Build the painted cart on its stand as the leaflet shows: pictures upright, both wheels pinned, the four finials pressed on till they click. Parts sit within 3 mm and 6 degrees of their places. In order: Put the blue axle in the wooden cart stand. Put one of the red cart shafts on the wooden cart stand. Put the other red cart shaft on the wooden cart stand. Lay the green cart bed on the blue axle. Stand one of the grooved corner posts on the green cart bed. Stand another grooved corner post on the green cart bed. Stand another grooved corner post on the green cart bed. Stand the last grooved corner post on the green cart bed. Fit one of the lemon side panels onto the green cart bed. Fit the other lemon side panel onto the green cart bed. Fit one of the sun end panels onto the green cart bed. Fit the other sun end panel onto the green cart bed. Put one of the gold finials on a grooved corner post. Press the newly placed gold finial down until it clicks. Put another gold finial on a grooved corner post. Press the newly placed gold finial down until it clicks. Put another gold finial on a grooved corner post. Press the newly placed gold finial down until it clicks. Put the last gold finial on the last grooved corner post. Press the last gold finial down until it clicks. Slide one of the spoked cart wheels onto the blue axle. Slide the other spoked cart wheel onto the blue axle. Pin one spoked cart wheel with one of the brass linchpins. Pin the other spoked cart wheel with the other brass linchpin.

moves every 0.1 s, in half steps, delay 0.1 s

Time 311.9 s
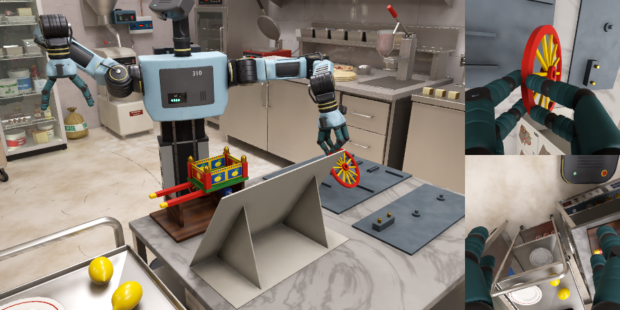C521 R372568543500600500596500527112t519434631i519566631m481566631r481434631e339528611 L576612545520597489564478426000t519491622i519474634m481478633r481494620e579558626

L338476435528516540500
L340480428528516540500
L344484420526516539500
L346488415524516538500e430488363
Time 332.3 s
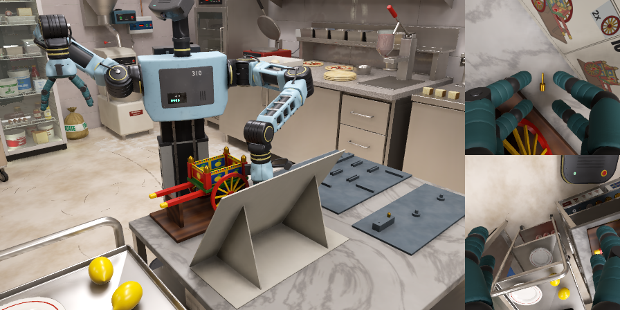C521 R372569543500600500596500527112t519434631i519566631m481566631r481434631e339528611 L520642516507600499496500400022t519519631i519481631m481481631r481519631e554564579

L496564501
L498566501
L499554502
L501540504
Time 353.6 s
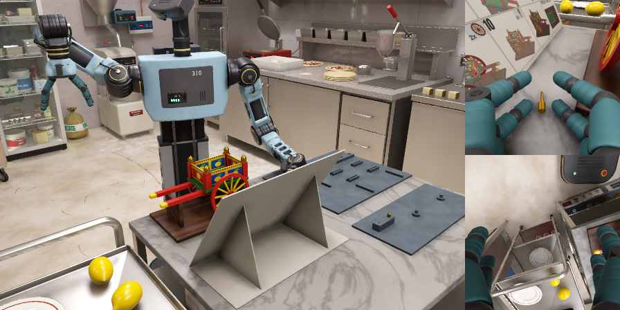C521 R372569543500600500596500527112t519434631i519566631m481566631r481434631e339528611 L528653525451528417414500551022t519519631i519481631m481481631r481519631e530629643

hold
hold
Lm500508500r500492500
Lm500506501r500494501
Lm500506501r500494501
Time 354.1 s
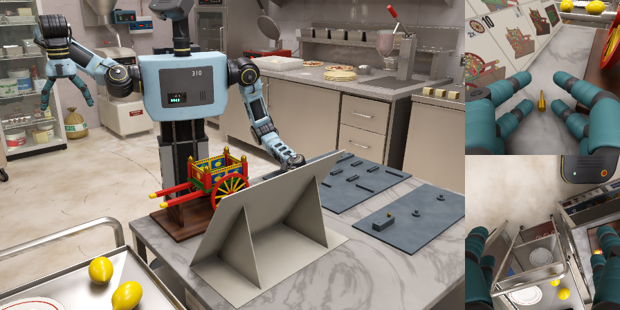C521 R372569543500600500596500527112t519434631i519566631m481566631r481434631e339528611 L528653525451528417414500551022t519519631i519481631m481485631r481515632e530629643

Lm500506501r500494501
Lm500506501r500493500
Lm500507500r500492499
Lm500510498r500489497
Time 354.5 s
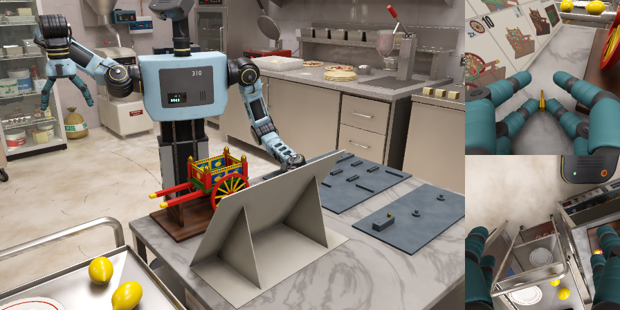C521 R372568543500600500596500527112t519434631i519566631m481566631r481434631e339528611 L528653525451528417414500551022t519519631i519481631m481488633r481511633e530629643

Lm500513495r500487495
Lm500512495r500489495
Lm500510496r500491496
Lm500509496r500492496
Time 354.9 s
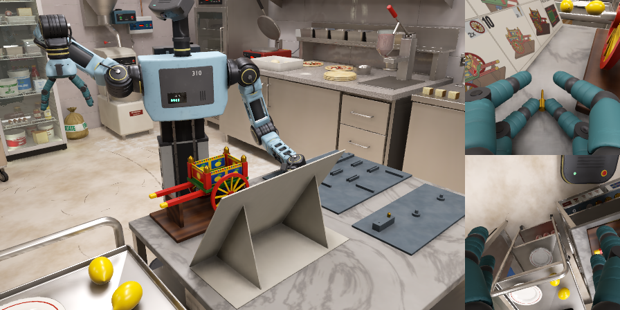C521 R372569543500600500596500527112t519434631i519566631m481566631r481434631e339528611 L528653525451528417414500551022t519519631i519481631m481489633r481510633e530629643

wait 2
L501496502
L501490502
L499480504
L491474508
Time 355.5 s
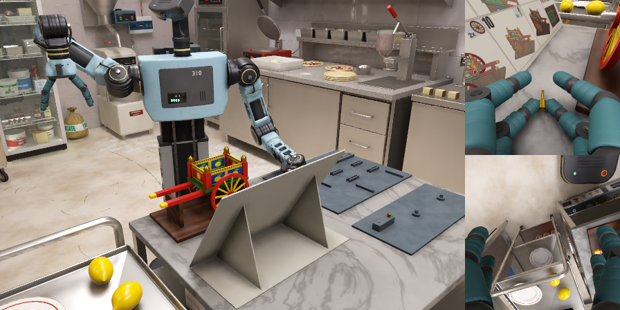C521 R372569543500600500596500527112t519434631i519566631m481566631r481434631e339528611 L528652525451528417414500551022t519519631i519481631m481490633r481511633e530629643

L483474514
L473476519
L466484523e479500527
L461492526
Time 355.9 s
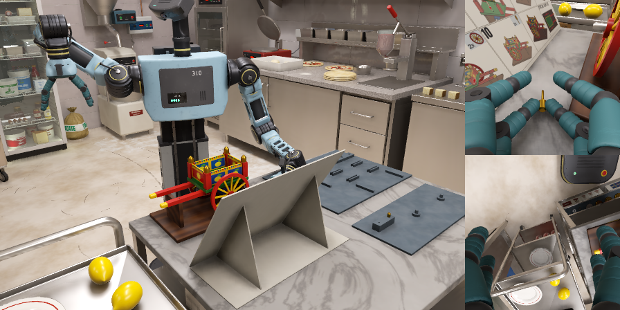C521 R372569543500600500596500527112t519434631i519566631m481566631r481434631e339528611 L525649527451528417414500551022t519519631i519481631m481490633r481511633e529628646

L463498527
L468502522
L476506516
L486508511
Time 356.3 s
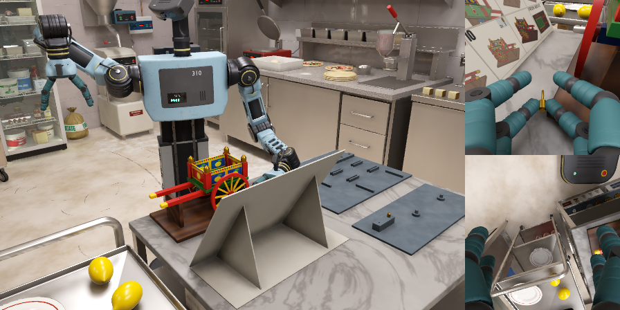C521 R372569543500600500596500527112t519434631i519566631m481566631r481434631e339528611 L520648531451528417414500551022t519519631i519481631m481490633r481511633e526628650

hold
L497504503
hold
hold
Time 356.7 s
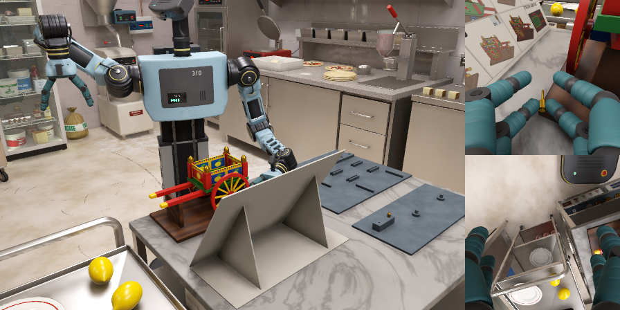C521 R372568543500600500596500527112t519434631i519566631m481566631r481434631e339528611 L518649532451528417414500551022t519519631i519481631m481489633r481511633e525628651

hold
L502502501504500507500
L504502499509500513500
L507502498511500518500
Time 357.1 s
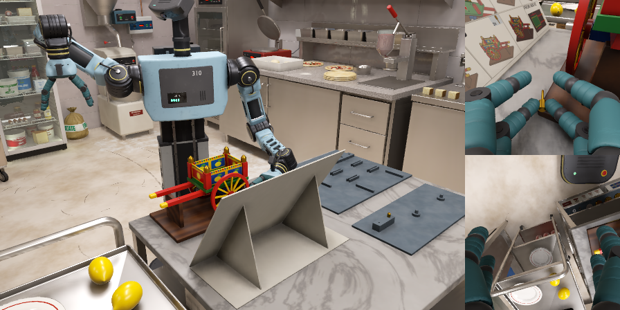C521 R372568543500600500596500527112t519434631i519566631m481566631r481434631e339528611 L518649532451528418414498551022t519519631i519481631m481489633r481510633e526628650

L505504497513500520500
L505504497511500518500
L504504499508500515500
L502504501506500508500
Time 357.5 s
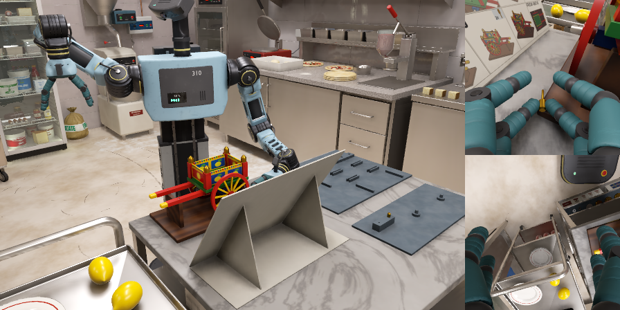C521 R372568543500600500596500527112t519434631i519566631m481566631r481434631e339528611 L519650531448528419415486550022t519519631i519481631m481489633r481511633e527628649

hold
hold
hold
hold
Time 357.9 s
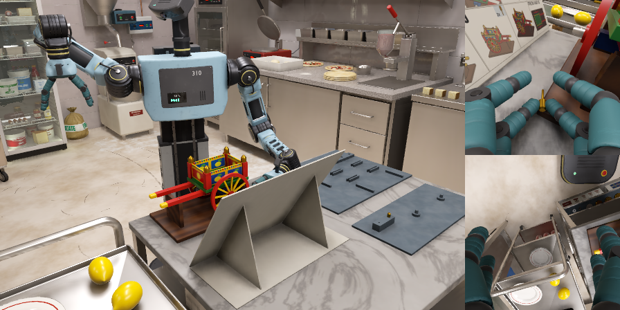C521 R372568543500600500596500527112t519434631i519566631m481566631r481434631e339528611 L519650531447528420415483550022t519519631i519481631m481489633r481511633e527628649

L502504501501500502500
L502504501503500505500
L502504501504500507500
L502506501505500506500
hold
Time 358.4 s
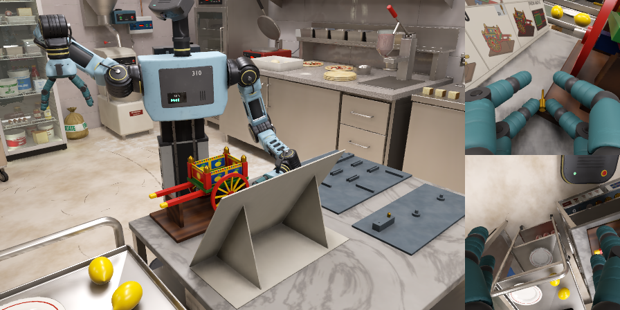C521 R372568543500600500596500527112t519434631i519566631m481566631r481434631e339528611 L519650531446527420416480550022t519519631i519481631m481490633r481511633e528628648

hold
hold
hold
L501498502
L502490501502500501500
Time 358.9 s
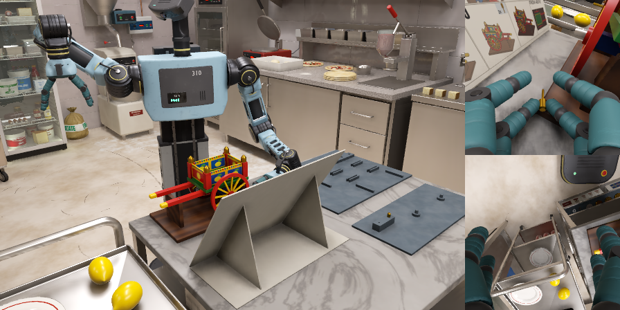C521 R372568543500600500596500527112t519434631i519566631m481566631r481434631e339528611 L519650531446528420416479550022t519519631i519481631m481490633r481511633e528628648

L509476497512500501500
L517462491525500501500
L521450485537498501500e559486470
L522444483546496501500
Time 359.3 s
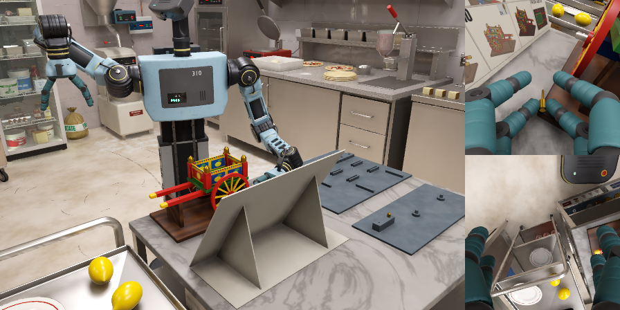C521 R372568543500600500596500527112t519434631i519566631m481566631r481434631e339528611 L521646530446533423416475548022t519519631i519481631m481490633r481511633e533627646

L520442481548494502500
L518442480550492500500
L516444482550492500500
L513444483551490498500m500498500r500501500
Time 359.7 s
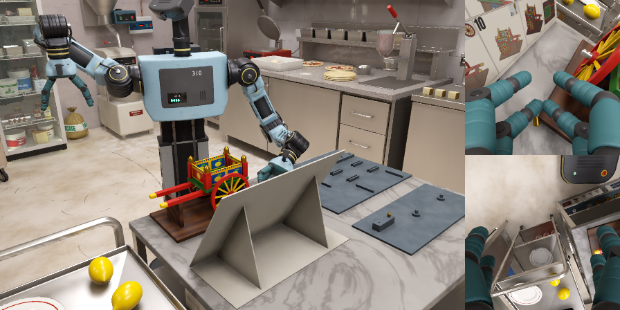C521 R372568543500600500596500527112t519434631i519566631m481566631r481434631e339528611 L523638527448552432415463538022t519519631i519481631m481494631r481507631e543624637

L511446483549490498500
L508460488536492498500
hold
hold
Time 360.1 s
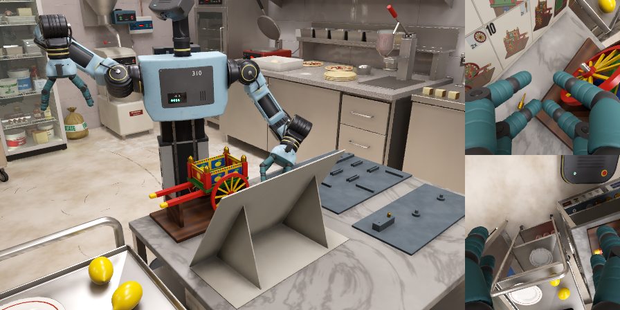C521 R372569543500600500596500527112t519434631i519566631m481566631r481434631e339528611 L525631525451567444413457524022t519519631i519481631m481492631r481508631e550620627

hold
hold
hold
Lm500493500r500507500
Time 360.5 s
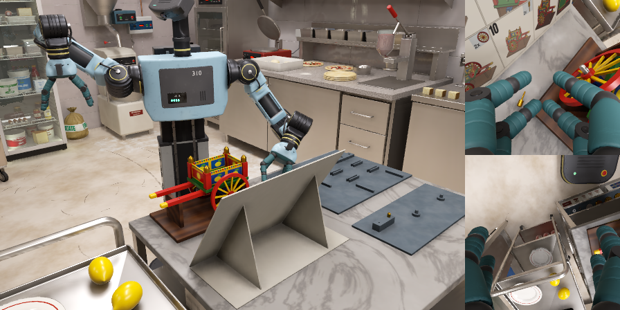C521 R372568543500600500596500527112t519434631i519566631m481566631r481434631e339528611 L525631525451568446413456523022t519519631i519481631m481492631r481508631e550620626

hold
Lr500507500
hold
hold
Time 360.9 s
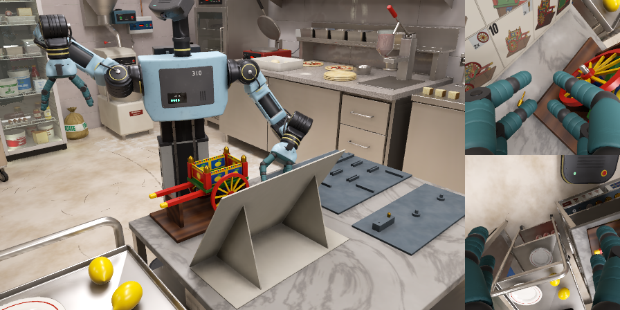C521 R372568543500600500596500527112t519434631i519566631m481566631r481434631e339528611 L525631525451568446413456523022t519519631i519481631m481485631r481515631e550620626

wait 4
L501514504482506497500
L501530504466514494500
L500544506450518492500
L500552506442520491500
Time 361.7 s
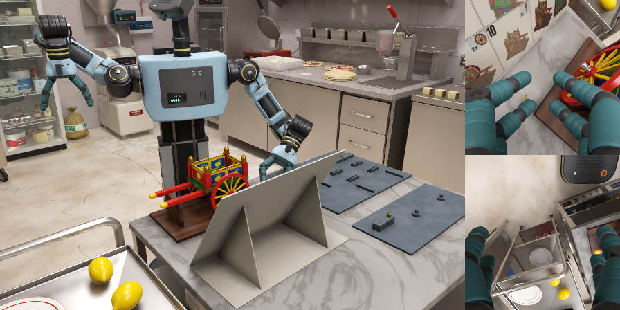C521 R372569543500600500596500527112t519434631i519566631m481566631r481434631e339528611 L525634525449562440414462533022t519519631i519481631m481485631r481515631e548621631

L500554508439520488500e453524561
L502556509437516488500
L502554507439514486500
L502552507444510485500
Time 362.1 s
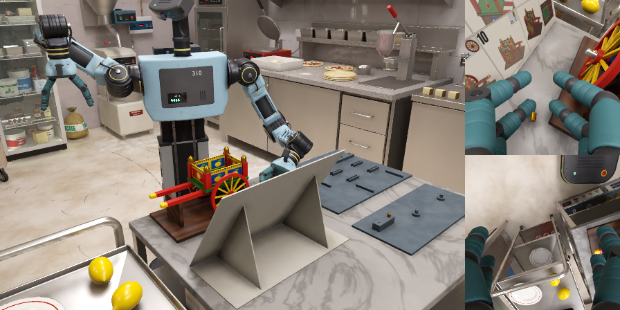C521 R372568543500600500596500527112t519434631i519566631m481566631r481434631e339528611 L525642525445543428417481552022t519519631i519481631m481485631r481515631e541625640

L503544505452506486500
L503534505462504489500
L501520504475502493500
hold
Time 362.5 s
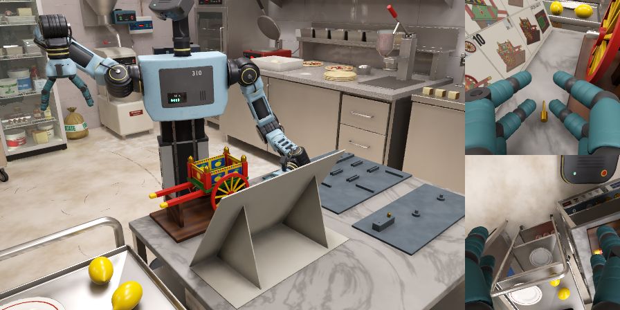C521 R372569543500600500596500527112t519434631i519566631m481566631r481434631e339528611 L525648526445529422418498557022t519519631i519481631m481485631r481515631e535627642

hold
hold
hold
hold
L501512502
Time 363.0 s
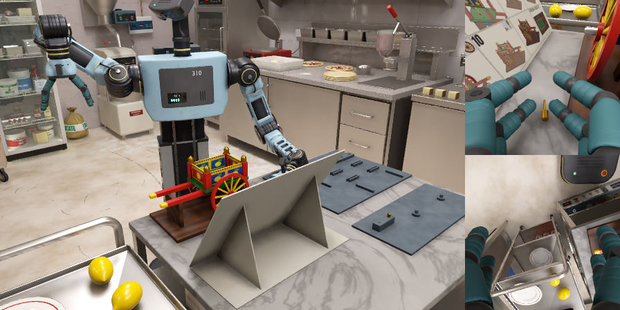C521 R372569543500600500596500527112t519434631i519566631m481566631r481434631e339528611 L525648526445528421418500557022t519519631i519481631m481485631r481515631e534628642

L501522502
L501528502
L499524502
L500518500
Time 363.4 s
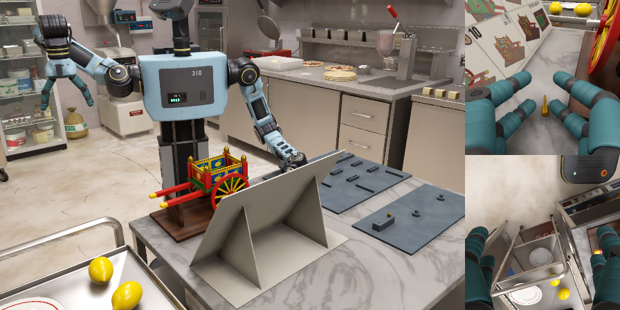C521 R372569543500600500596500527112t519434631i519566631m481566631r481434631e339528611 L525652526445528421418500557022t519519631i519481631m481485631r481515631e533628642

L500512500
hold
hold
hold
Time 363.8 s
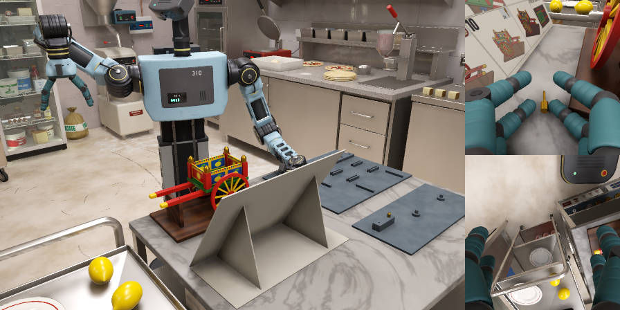C521 R372569543500600500596500527112t519434631i519566631m481566631r481434631e339528611 L525653526445528421418500557022t519519631i519481631m481485631r481515631e533628641

Lm500500499
hold
Lm500499499
Lm500507500r500492500
Lm500506501r500493501
Lm500506501
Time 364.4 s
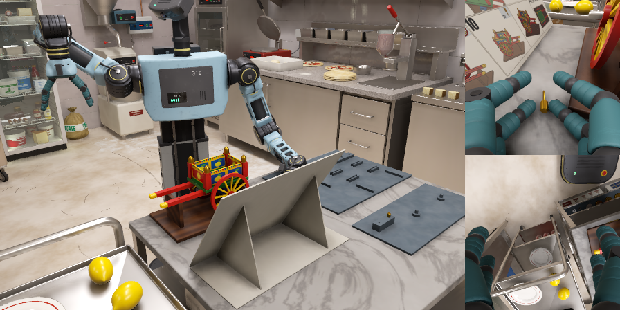C521 R372569543500600500596500527112t519434631i519566631m481566631r481434631e339528611 L525653526445528421418500557022t519519631i519481631m481487631r481513631e533628641

Lm500506501
Lm500507500
Lm500509499
Lm500511496
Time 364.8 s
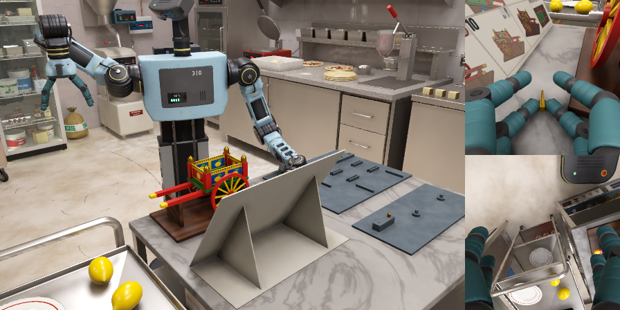C521 R372568543500600500596500527112t519434631i519566631m481566631r481434631e339528611 L525653526445528421418500557022t519519631i519481631m481489633r481512633e533628642

Lm500511495
Lm500508496
hold
hold
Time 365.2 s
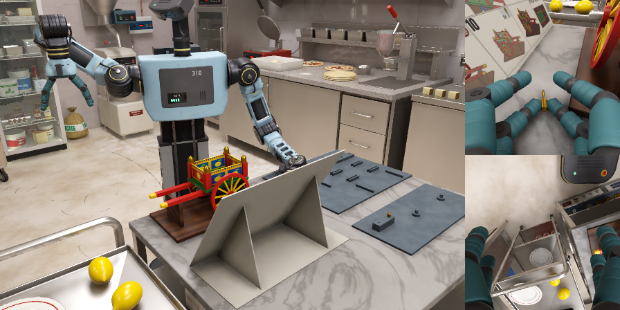C521 R372569543500600500596500527112t519434631i519566631m481566631r481434631e339528611 L525653526445528421418500557022t519519631i519481631m481492632r481513634e533628641

L501496502
L501492502502500499500
L501488498511500493500
L500486494519500487500
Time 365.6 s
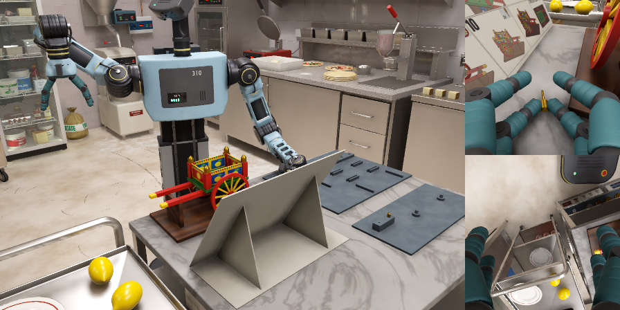C521 R372569543500600500596500527112t519434631i519566631m481566631r481434631e339528611 L525653526445528421418500557022t519519631i519481631m481492632r481514634e534628642

L498484491529500479500
L499486489537500475500e549482475
L498486487540500472500
L498486485542500471500
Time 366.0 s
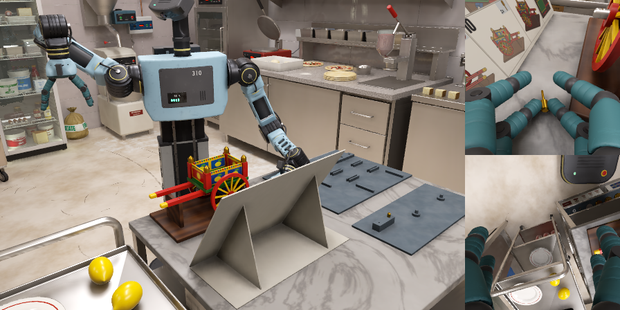C521 R372568543500600500596500527112t519434631i519566631m481566631r481434631e339528611 L524651524449546427418500557022t519519631i519481631m481492632r481514634e541625639

L500486485542500471500
L502486486540500472500
L502490492529498479500
hold
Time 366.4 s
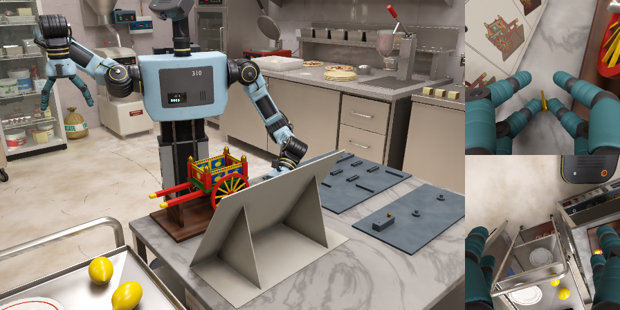C521 R372569543500600500596500527112t519434631i519566631m481566631r481434631e339528611 L524650522457567440418500558022t519519631i519481631m481492632r481514634e546622630

L502496501508500494500
hold
hold
hold
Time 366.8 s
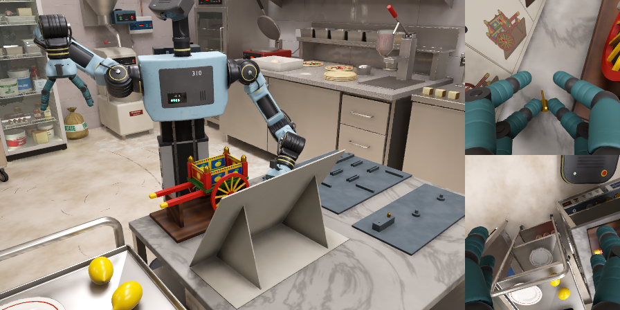C521 R372568543500600500596500527112t519434631i519566631m481566631r481434631e339528611 L525649522460572443418500557022t519519631i519481631m481492632r481514634e547622628

L498496499512494493500
L497494497524488484500
L497490495533482479500
L498490493538480476500
